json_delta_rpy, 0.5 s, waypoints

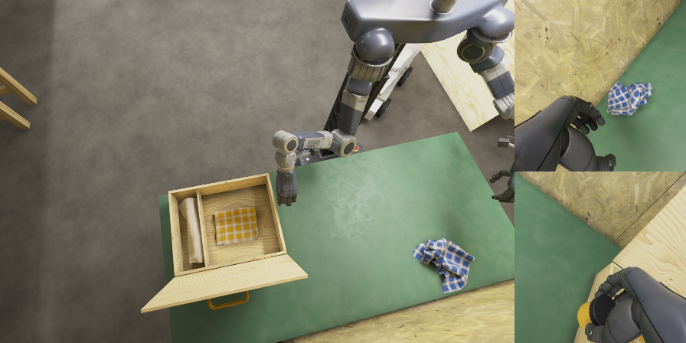R 371 -536 1034, 1 0 -100, 99 -13 1, 38, tips 15 20 124, 21 72 125, 4 74 125, -12 67 122, -27 88 110. L 554 167 1123, 0 0 -100, -94 33 0, 46, tips 15 -16 124, 21 -77 125, 4 -77 125, -13 -78 122, -28 -80 109. Base. Camera 672 -732 2060, -38 9 -92, 24 97 0

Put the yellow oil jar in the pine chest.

{"right": {"position": {"x": -51.7, "y": -81.5, "z": -4.7}, "rotation": {"roll": 0.2, "pitch": 0.4, "yaw": -2.0}, "grip": 0.24, "thumb": {"thumb_x": 1.0, "thumb_y": 19.5, "thumb_z": -4.0}, "index": {"index_x": -0.6, "index_y": -11.4, "index_z": -2.7}, "middle": {"middle_x": -0.3, "middle_y": -7.3, "middle_z": -2.2}, "ring": {"ring_x": -0.1, "ring_y": -0.1, "ring_z": 0.0}, "little": {"little_x": -0.1, "little_y": 1.2, "little_z": -0.1}}, "left": {"position": {"x": -0.1, "y": -0.3, "z": 0.1}, "thumb": {"thumb_x": 0.1, "thumb_y": 0.2, "thumb_z": 0.0}, "index": {"index_x": 0.0, "index_y": -0.5, "index_z": 0.0}, "middle": {"middle_x": 0.0, "middle_y": -0.5, "middle_z": -0.1}, "ring": {"ring_x": 0.0, "ring_y": -0.5, "ring_z": 0.0}, "little": {"little_x": 0.1, "little_y": 0.3, "little_z": 0.0}}, "base": {"forward": 0.1, "left": 0.1, "turn_left": 0.0}}
